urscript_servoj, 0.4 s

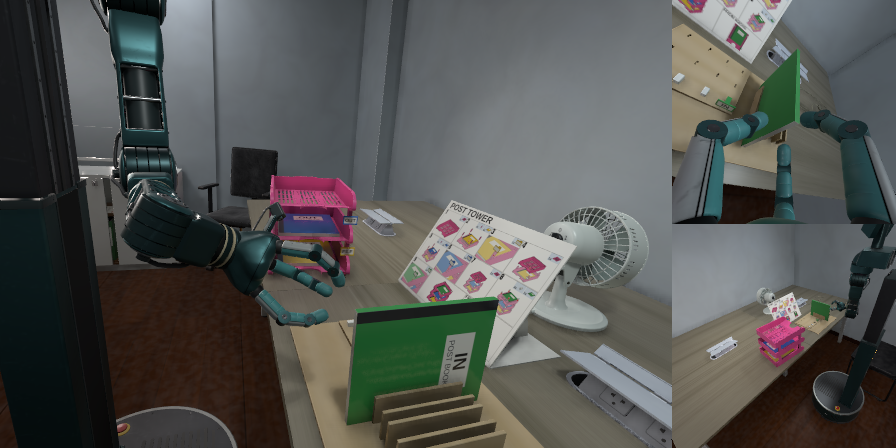R joints 79 16 77 61 -104 -1, 367 -385 970, 87 -30 -40, -20 -94 26, 44, tips 0 -30 153, 27 15 152, -26 15 152. Torso joints 789. Base. Camera 215 -824 1211, 33 90 -27, 94 -32 7
servoj([1.3840, 0.2785, 1.3388, 1.0682, -1.8219, -0.0208])
rq_move(178)
set_thumb([0.000, -0.030, 0.153])
set_index([0.027, 0.015, 0.152])
set_middle([-0.026, 0.015, 0.152])
set_torso([0.789])
set_base([0.000, 0.000, 0.0000])

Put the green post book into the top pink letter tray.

servoj([1.3951, 0.3729, 1.1759, 1.0753, -1.7925, 0.0877])
set_thumb([0.000, -0.031, 0.152])
set_index([0.026, 0.016, 0.152])
set_middle([-0.027, 0.015, 0.152])
set_base([0.000, 0.000, -0.0002])
